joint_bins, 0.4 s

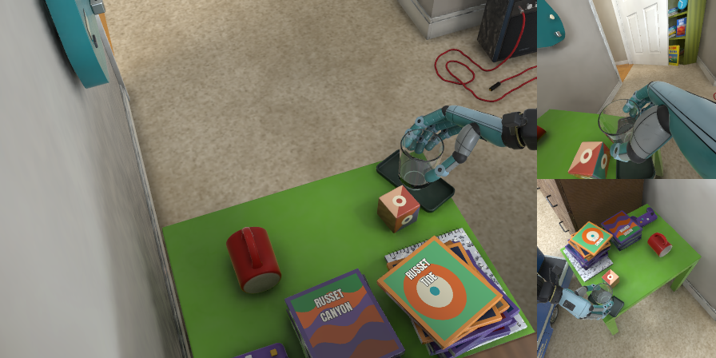R joints 123 23 55 89 -41 -49 73, 37 -624 529, 55 -53 -65, -69 -73 0, 68, tips 18 12 148, 25 97 149, 5 98 149, -15 92 145, -33 93 130. Camera 780 -484 1448, -50 -33 -80, -46 88 -8

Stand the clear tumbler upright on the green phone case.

128 131 129 126 129 127 127 120 128 128 128 128 128 128 128 128 128 128 128 128 128 128 128
